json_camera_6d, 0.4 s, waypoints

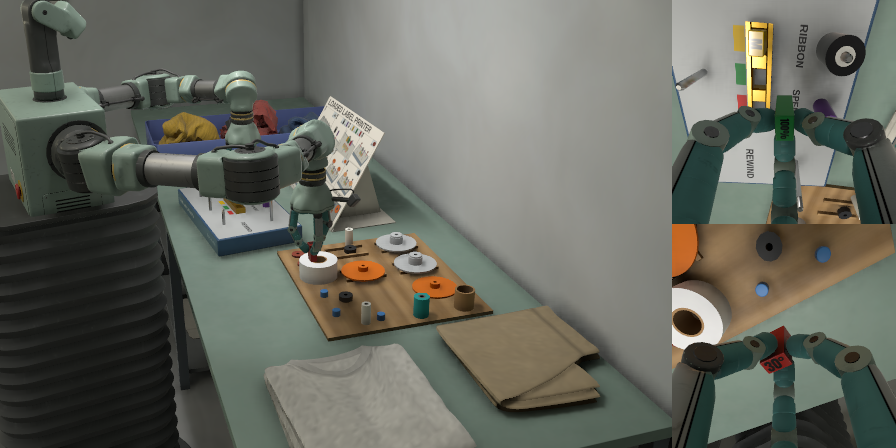R -51 49 1711, 0 92 39, -66 29 -69, 10, tips 0 -15 146, 9 6 146, -12 7 147. L -247 -134 2137, -1 90 43, 51 -36 78, 10, tips 0 15 146, 12 -7 147, -10 -5 146. Base. Camera 866, 0 -92 -40
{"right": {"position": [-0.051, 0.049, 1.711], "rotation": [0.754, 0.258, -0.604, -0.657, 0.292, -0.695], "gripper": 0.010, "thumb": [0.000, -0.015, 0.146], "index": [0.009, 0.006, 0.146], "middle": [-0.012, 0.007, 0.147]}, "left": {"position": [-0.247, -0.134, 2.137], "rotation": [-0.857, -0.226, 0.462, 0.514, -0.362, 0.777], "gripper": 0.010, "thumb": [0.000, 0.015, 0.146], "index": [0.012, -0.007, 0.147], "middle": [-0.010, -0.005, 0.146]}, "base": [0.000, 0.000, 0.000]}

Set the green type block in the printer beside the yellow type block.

{"right": {"position": [-0.074, 0.059, 1.765], "rotation": [0.818, 0.231, -0.526, -0.575, 0.320, -0.753], "gripper": 0.000, "thumb": [-0.001, -0.007, 0.143], "index": [0.006, 0.002, 0.144], "middle": [-0.004, -0.002, 0.141]}, "left": {"position": [-0.278, -0.105, 2.146], "rotation": [-0.823, -0.273, 0.498, 0.568, -0.350, 0.745], "gripper": 0.000, "thumb": [0.001, 0.005, 0.142], "index": [0.002, 0.003, 0.140], "middle": [-0.005, -0.002, 0.144]}, "base": [0.000, 0.000, 0.000]}
